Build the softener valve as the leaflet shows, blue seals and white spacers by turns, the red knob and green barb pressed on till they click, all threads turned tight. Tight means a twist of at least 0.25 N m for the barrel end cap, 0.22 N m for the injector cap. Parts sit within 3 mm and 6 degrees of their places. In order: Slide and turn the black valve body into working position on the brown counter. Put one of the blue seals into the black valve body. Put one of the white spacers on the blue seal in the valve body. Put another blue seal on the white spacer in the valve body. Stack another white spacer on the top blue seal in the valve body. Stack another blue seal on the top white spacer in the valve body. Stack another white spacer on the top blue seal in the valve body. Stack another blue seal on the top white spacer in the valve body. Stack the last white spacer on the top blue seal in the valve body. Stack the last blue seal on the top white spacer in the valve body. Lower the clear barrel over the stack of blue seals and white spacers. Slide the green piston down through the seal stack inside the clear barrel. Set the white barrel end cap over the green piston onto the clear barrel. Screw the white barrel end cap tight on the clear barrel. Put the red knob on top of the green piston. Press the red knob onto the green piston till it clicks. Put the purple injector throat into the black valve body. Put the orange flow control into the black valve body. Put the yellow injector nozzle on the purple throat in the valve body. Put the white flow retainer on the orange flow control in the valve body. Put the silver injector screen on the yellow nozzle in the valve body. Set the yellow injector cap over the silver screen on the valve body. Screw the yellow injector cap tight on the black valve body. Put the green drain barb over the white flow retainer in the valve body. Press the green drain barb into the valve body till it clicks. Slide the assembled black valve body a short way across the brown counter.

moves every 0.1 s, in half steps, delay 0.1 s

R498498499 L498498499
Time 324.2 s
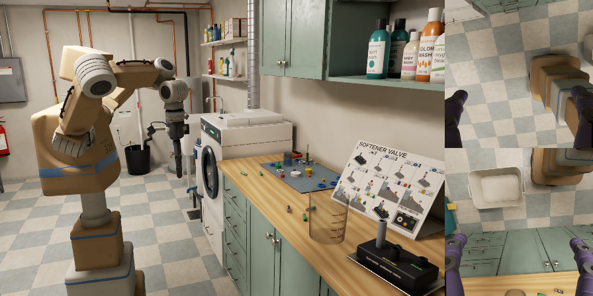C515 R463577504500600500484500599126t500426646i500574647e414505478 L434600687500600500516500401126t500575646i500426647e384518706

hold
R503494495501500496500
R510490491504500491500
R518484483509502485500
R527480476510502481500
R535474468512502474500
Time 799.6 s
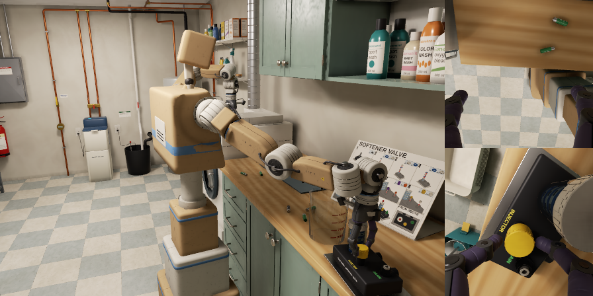C515 R597630464500600501582500558041t500471646i500528646e544572494 L512588721500600500537500407126t500575646i500426647e460511731

Rt500506500i500495500
R494496502500500500500
Rt500506500
Rt500506500i500501500
Rt500504499i500494499
Rt500510496i500484495
Rt500515494i500475491
hold
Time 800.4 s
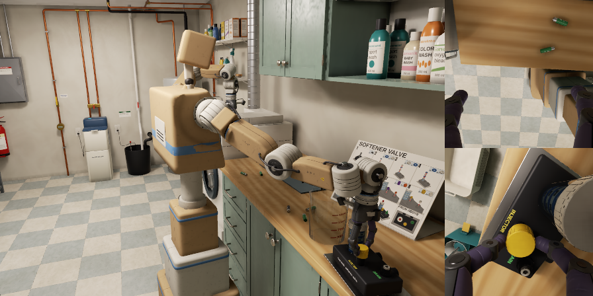C515 R596630464500600501582500558031t500478646i500526647e544573494 L512588721500600500537500407126t500575646i500426647e460511731

R496496501500524500500i500477492
R496496501498570501500
R497496503498602501500
R498496501500610500500
R498496501500614500500t500516494i500476492
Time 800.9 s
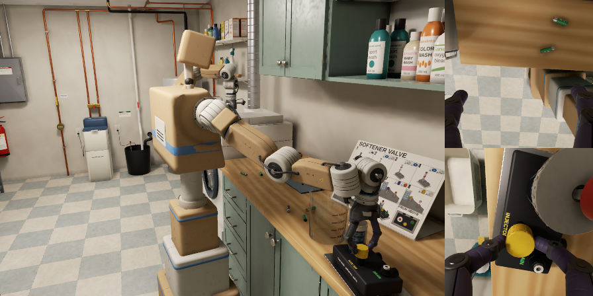C515 R596630464499600500598500518029t500478646i500524646e544576497 L512588721500600500537500407126t500575646i500426647e460511731

R498496501498616501500t500517494i500476491
R498496501498616501500t500518493i500475490
R498496499498614501500
R498496499498588501500
R498496499498546499500
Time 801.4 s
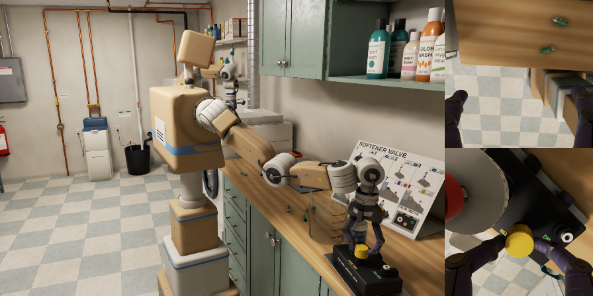C515 R596630464499600501565501424029t500478646i500523646e543582501 L512588721500600500537500407126t500575646i500426647e460511731

hold
hold
R498496499500496500500t500514495i500481494
R498496499500494500500t500505499i500493499
R498496499500490500500t500499500i500501500
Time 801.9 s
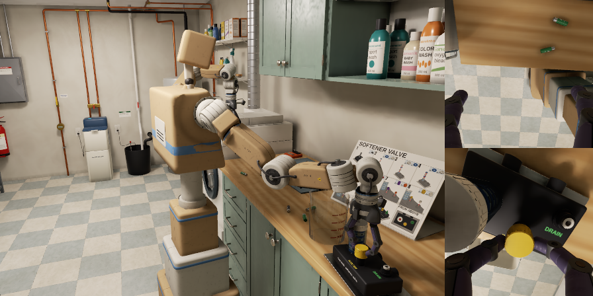C515 R596630464500600500548500412029t500477646i500523646e543583502 L512588721500600500537500407126t500575646i500426647e460511731

R496496499500478500500t500497500i500503500
R496496499500444500500t500496500i500504500
R498496501500410500500
R498496501500392500500t500497500
R496496501500392500500e504474483
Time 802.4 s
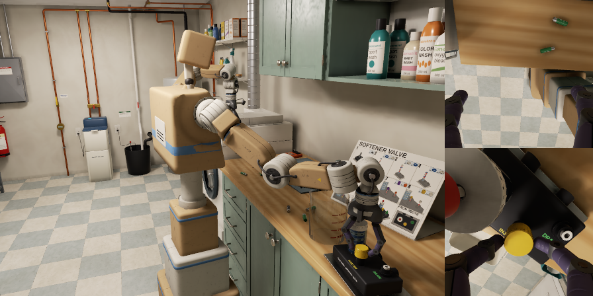C515 R596630464499600500578501438038t500473646i500527646e543582501 L512588721500600500537500407126t500575646i500426647e460511731

R497496503502392499500
R497496503502390499500i500501500
R496496501502390499500
R496496501501400498500
R496496501500436500500
